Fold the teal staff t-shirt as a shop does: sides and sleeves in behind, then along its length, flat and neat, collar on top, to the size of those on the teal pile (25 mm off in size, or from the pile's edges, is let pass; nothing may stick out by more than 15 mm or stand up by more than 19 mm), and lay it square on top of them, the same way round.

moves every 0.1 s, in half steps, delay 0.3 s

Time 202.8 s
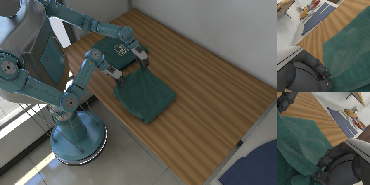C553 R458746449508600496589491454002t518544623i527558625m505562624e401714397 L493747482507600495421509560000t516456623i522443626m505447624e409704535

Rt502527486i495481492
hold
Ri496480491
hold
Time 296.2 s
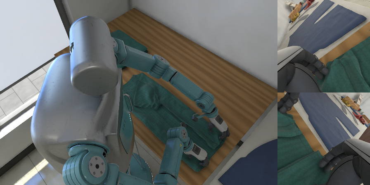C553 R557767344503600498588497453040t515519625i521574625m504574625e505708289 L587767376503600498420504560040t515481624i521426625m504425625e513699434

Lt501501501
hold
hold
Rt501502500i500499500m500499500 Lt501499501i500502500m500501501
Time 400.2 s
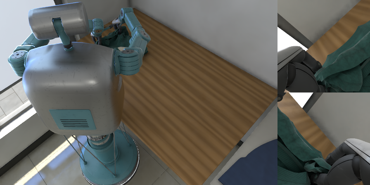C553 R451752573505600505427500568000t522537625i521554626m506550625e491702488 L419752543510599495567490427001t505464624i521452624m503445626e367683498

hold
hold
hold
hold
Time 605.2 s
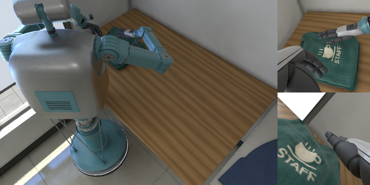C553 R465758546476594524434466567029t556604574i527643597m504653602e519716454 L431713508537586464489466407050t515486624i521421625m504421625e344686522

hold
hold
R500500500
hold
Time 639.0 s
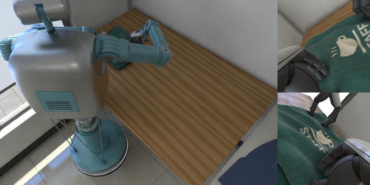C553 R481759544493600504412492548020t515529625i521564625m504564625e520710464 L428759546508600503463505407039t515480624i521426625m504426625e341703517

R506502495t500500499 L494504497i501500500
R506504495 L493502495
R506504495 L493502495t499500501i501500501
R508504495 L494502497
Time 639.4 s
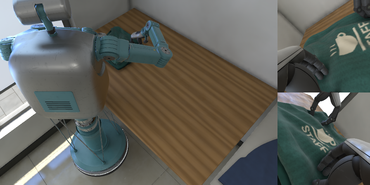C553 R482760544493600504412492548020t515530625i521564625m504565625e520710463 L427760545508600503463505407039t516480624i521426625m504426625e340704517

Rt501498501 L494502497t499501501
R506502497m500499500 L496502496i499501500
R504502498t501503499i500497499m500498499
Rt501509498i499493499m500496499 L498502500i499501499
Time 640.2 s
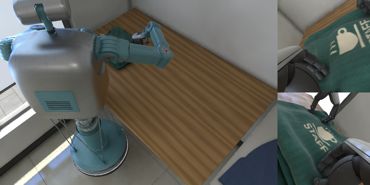C553 R484761542493600504412492548011t516536623i521561625m504562625e521709462 L425760544508600503463505407038t515480625i521426626m504426625e339704517

Rt499496502i500501501m500500501 L500496500
Rt499495502i500502501 L500484500
Rt500497501 L500470500
Ri500500501m500499500 L500458500i500499500
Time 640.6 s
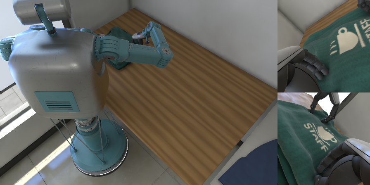C553 R484761542493600504412492548007t516537622i521558624m504561625e521709462 L425760544508600502463505407039t515480624i521427625m504426625e338704517

L500454500t500499500
L500458500e499476510
Rm500499500 L507470493e505480508
L520484480500500498500e518492502
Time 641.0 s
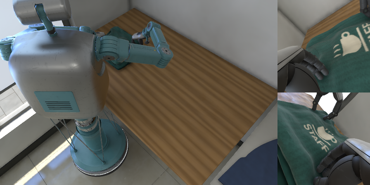C553 R484761542493600504412492548010t515535623i521560625m504561625e521709462 L425752544508600503463505407040t515481624i521427625m504426625e338701518

L537494466500502498500
L548500453500504498500
L557500444500504498500
L560500440502504498500
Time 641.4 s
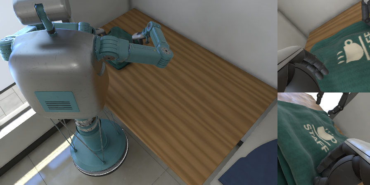C553 R484761542493600504412492548010t515535623i521559626m504560625e521709462 L429748541509600503463506407039t515480624i521426625m504426625e341699519

L562500438502504498500
L560500440500504496500e558528474
L555498444e554528473
L548500453500504498500
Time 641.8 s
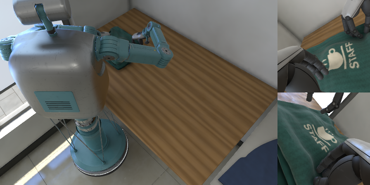C553 R484761542493600504412492548010t515535623i521559626m504560625e521709462 L439748530510599503461507408039t515480624i521426625m504426625e353702516

L535504466
L518512482
L504522496
L500528500e495528486
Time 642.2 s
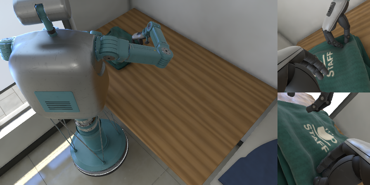C553 R484761542493600504412492548010t515535623i521559626m504560625e521710462 L451748519512599502458507409039t515480624i521426625m504426625e362706511

L500532500e494536480
L500536500e494534480
L500534500e494530482
L500530500e494528482
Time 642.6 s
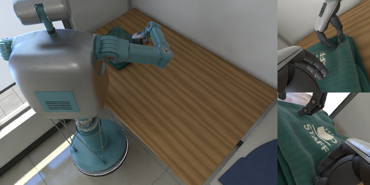C553 R484761542493600504412492548010t515535623i521559626m504560625e521709462 L451753518512599502458507409039t515480624i521426625m504426625e363710509

L500522500e497522486
L500512498
L500506496
L501502494t500500501
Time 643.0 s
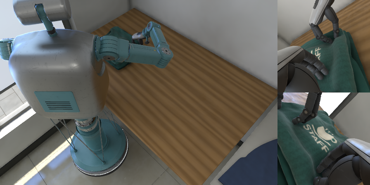C553 R484761542493600504412492548010t515535623i521559626m504560625e521709462 L451759518512599502458507409039t515480624i521426625m504426625e362716505

L503502494
L503502492
L503504492
L503504492t501501500
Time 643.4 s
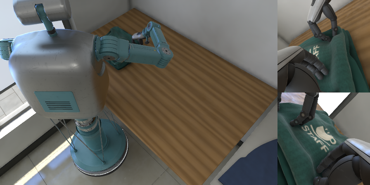C553 R484761542493600504412492548010t515535623i521559626m504560625e521710462 L452760517512599502458507409039t515480624i521426625m504426625e362716505

L503502492
L501502494t501502500
L502502496i501500500
hold
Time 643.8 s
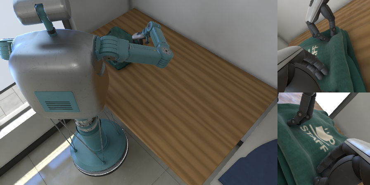C553 R484761542493600504412492548010t515535623i521559626m504560625e521710462 L452761516512599502458507409038t515479625i521426625m504426625e363717504

L502502498
hold
hold
Lt501502499
R502500500t500498501i500501500m500501500 L500500500t501506499i499497500m499496500
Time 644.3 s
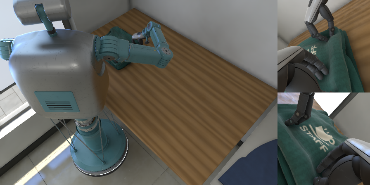C553 R484761542493600504412492548010t515535623i521559626m504560625e521710462 L452761515512599502458507409039t515480625i522426625m504426625e363717504

R502496500t499489502i500510501m500509501 L500496498t501513499i499490500m499489500
R502492498t500477502i500523501m500522501 L500492498t501520500i499482500m499482500
R502490498t500471501i500528500m500526500 L502492498t500521499i500481499m500481499
R502492498t500474499i500524499m500521499 L502490498t500516499i500489499
R502492500t500480498i500512499 L502490498t500507499i500499500m501499500
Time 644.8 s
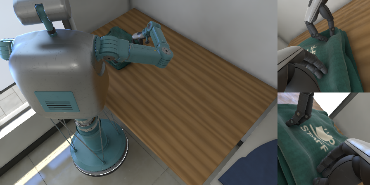C553 R484760542493600504413492548036t515523625i521573627m504573627e521709462 L452760515512599502458507409065t516494624i521413626m503413625e363717504

R502486500t500490498i500504499 L502486500t500492502i500506501
R500474500t500499500e508482499 L500476500t500475501i500514501m501509500
R500464500t500505501m500499500 L500466500t501464499i500520500m500511500
R500460500t500513501i500495501m500496500 L500460500t500501500i500498500m500501501
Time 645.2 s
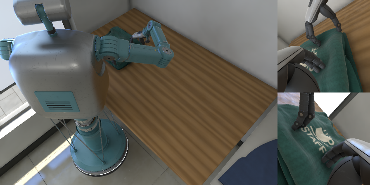C553 R484758542493600504412492548074t515500624i521590626m504589625e522708462 L453758514512599502458507409080t516503623i521409625m504407625e364716504

R500462498t500501500i500499500m500499500 L500460500t499512500m500498501
R500460500t500499500m500501500 L500460500
R500460502 L498462500498500498500e503480514
R502464504498500498500 L492466499496496496500e496474520
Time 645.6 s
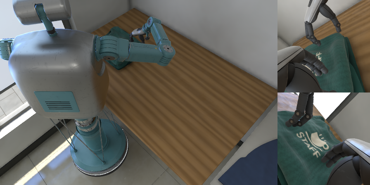C553 R484750542493600504413492548064t515508625i521587626m504587625e524704462 L453750514512599502458507409059t516488625i521415626m504412626e364714505

R507468505496500496500i500501500m500501500 L484470498492492497500e490472523
R507464507495500494500 L478470496487490495500e484470524
R507458509495500492500 L475466494483490494500e480468526
R507452511493502491500 L471460495481488494500e478466526
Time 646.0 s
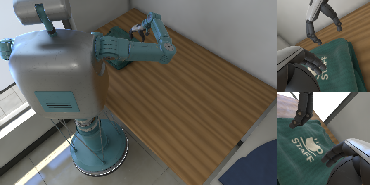C553 R485743542494600503412493548070t515504625i521589625m504589625e524702463 L451743514514599500461505408069t515495625i521411626m504411626e364709509

R509450513493502491500 L467456495479486494500e476464524
R511446513493500489500 L467452493479486492500e472458527
R509444513493500489500 L465452491479486492500e469450529
R509442513491500489500 L465452493477486492500e466446527
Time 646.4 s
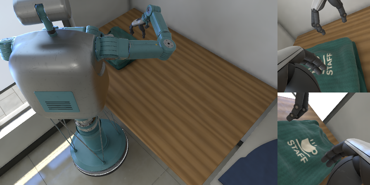C553 R487732545501600498413502549070t515504625i521589625m504589625e524699468 L445733512520597487470494405070t515495625i521411626m504411626e359702514

R511442513491500491500 L465452493477486494500e466446523
R511444511493500491500 L467452493479486494500e466452519
R509450511493500491500 L469456493481486494500e467462515
R507452511495500490500 L471460493481488494500e471478509
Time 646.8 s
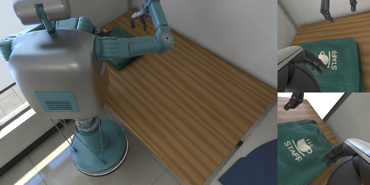C553 R490720547508599492413511548070t515504625i521589625m504589625e522695477 L438723510528593475479480404070t515495625i521411626m504411626e352692520

R507458509495500490500 L473464495483490494500e474490505
R507464507495500492500 L478468496485490495500
R505472508495500494500 L483476496490492497500
L492488497494496499500
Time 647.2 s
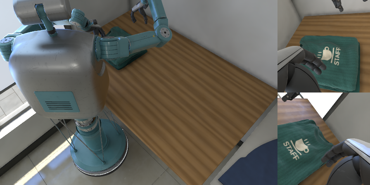C553 R492710549515598488414519548070t515504625i521589625m504589625e519690483 L432715508535588466486469406070t515495625i521411626m504411626e346686522

R502496502
hold
hold
R503496490500502500500t500498500i500502500m500502500 L496496498t500502500i500498500m500498500e494490503
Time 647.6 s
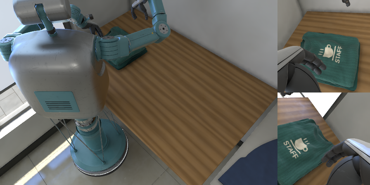C553 R492707550517598487414521547070t515504625i521589625m504589625e518688486 L431713508536586464488466407070t515495625i521411626m504411626e344686522

R508492477500504502500t500492500i500508500m500508500 L490492497502502500500t500508500i500493500m500492500e490480503
R513488469500504502500t500487499i500513500m500513500 L485488495504504502500t500513500i500487500m500487500e484474506
R515486464500506502500t500486498m500515500 L483488496504506502500t500515498i500489499m500485499e486472503
R514486460500506500500i500508498 L481486494504506502500i500491498e484476504
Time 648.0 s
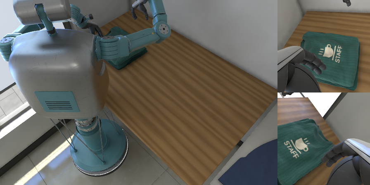C553 R493707548516598487415521548075t515502625i521592626m504592625e519688484 L430712507536586464488466407074t515498625i521408626m504409626e343684523

R516484454502506502500 L479484494506506501500
R517484452502506502500 L477482492506506503500m500498500
R519482452500508502500 L477482492506506503500e484472502
R520482454500508502500 L477482494504506504500e480464502
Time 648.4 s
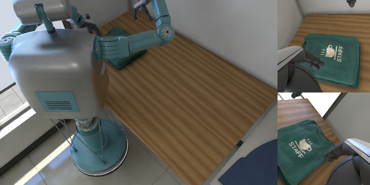C553 R496704539515598487417520552096t515489623i521602625m504606626e524686476 L426709506534588466485470406096t515512623i521396624m504395625e339679523

R518484454500506502500 L479484494504506504500e480466502
R516486456500506502500 L481484492504506502500e484474500
R514486460500506502500 L481486494504506502500
R513488467 L483488496504504502500
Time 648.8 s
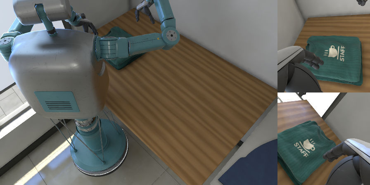C553 R500700530513598487419518556096t515488623i521601626m504606625e529683465 L421705505530590468481473406096t515513623i521395624m504394625e336673524

R509490473500504500500 L488490497504504502500
R507494485 L494494499
hold
hold
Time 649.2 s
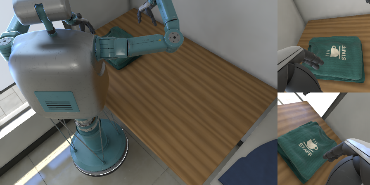C553 R503697522512598487422517560096t515488623i521601626m504606625e532677455 L417703504528591470478476405096t515512623i521395624m504394625e333670523

hold
hold
hold
hold
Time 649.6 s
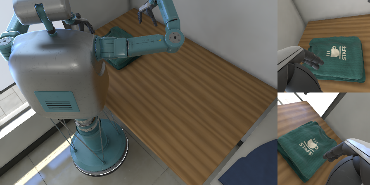C553 R503697522512598487422517560096t515488623i521601626m504606625e532677454 L417703504528591470478476405096t515512623i521395624m504394625e333670523

hold
hold
hold
hold
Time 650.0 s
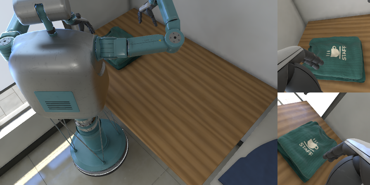C553 R503697522512598487422517560096t515488623i521601626m504606625e532677454 L417703504528591470478476405096t515512623i521395624m504394625e333670523

hold
hold
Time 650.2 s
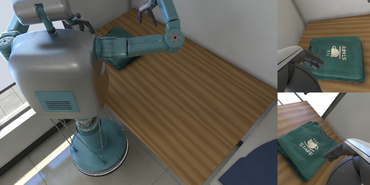C553 R503697522512598487422517560096t515488623i521601626m504606625e532677454 L417703504528591470478476405096t515512623i521395624m504394625e333670523

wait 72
Ri500503499
done
